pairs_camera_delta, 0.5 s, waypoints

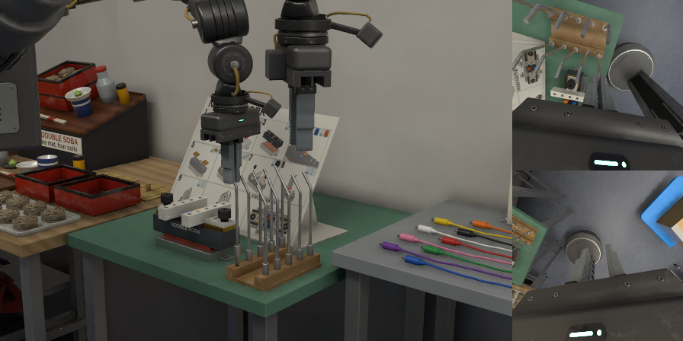R 58 -42 987, 0 97 24, 17 24 -96, 28. L -45 10 1409, 1 97 24, -65 19 -73, 4. Base. Camera 549, 0 -97 -24

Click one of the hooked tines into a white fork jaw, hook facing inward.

R: position x=+0 y=+0 z=+0 | L: position x=-6 y=-40 z=-4 rotation rx=+0.0 ry=-17.4 rz=-4.4 grip=-4 | base forward=+0 left=+0 turn_left=+0.0
